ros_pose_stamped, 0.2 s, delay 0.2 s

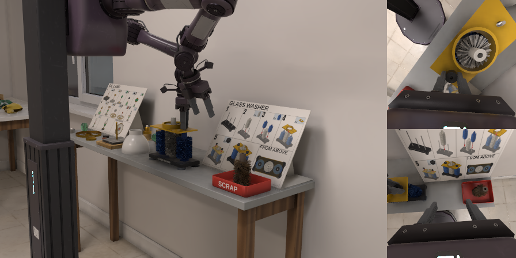R 367 -230 996, 43 0 -90, 1 -100 0, 71. L 445 -22 910, 0 1 -100, 81 59 0, 27. Base. Camera -641 -1403 1221, 62 76 -18, 77 -63 1
right_pose: {position: {x: 0.3667, y: -0.2303, z: 0.9959}, orientation: {x: -0.976, y: -0.005, z: -0.220, w: 0.001}}
right_gripper: {position: 0.0711}
left_pose: {position: {x: 0.4445, y: -0.0221, z: 0.9100}, orientation: {x: -0.453, y: -0.891, z: -0.003, w: 0.002}}
left_gripper: {position: 0.0268}
base: {forward: 0.0000, left: 0.0000, turn_left: 0.000}

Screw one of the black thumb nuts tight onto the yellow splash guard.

right_pose: {position: {x: 0.3664, y: -0.2305, z: 0.9960}, orientation: {x: -0.975, y: -0.005, z: -0.220, w: 0.001}}
left_pose: {position: {x: 0.4443, y: -0.0232, z: 0.9103}, orientation: {x: -0.737, y: -0.676, z: 0.001, w: 0.002}}
left_gripper: {position: 0.0176}
